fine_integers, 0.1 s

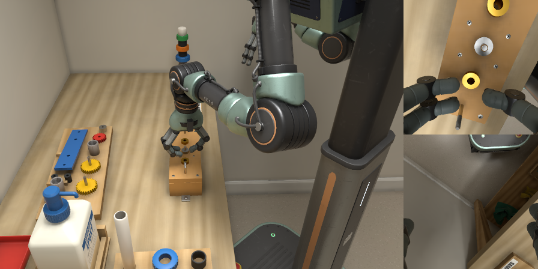R 395 -212 188, 0 0 -100, 0 100 0, 126, tips 0 -75 146, 12 74 147, -12 74 147. L 228 296 100, 2 3 -100, -43 -90 -4, 22, tips 0 20 130, 12 -19 130, -12 -19 131. Base. Camera -387 812 751, 59 -55 -59, -68 -73 1
39487,-21195,18769,-2,-31396,13,12610,0,-7490,14558,1151,7366,14673,-1151,7366,14673,22781,29611,10033,-30286,6770,-246,2192,0,2014,12955,1151,-1897,13040,-1152,-1877,13107,0,0,0

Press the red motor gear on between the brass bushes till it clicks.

39490,-21199,18762,-1,-31389,15,12610,0,-7487,14559,1152,7361,14675,-1152,7361,14675,22858,29744,9964,-30281,6767,-252,2193,0,2006,12965,1151,-1918,13044,-1151,-1865,13115,-2,1,-2
